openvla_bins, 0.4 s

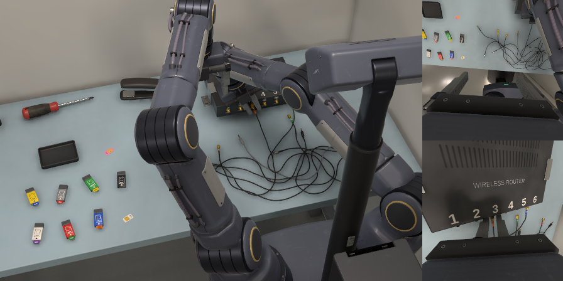R 116 -91 1953, 41 52 75, 88 -45 -17, 16. L -29 -105 1553, 1 66 75, 97 -19 15, 110. Camera 1446, -1 -66 -75

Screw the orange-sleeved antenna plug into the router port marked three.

128 128 128 125 123 133 1 128 128 128 128 128 128 255
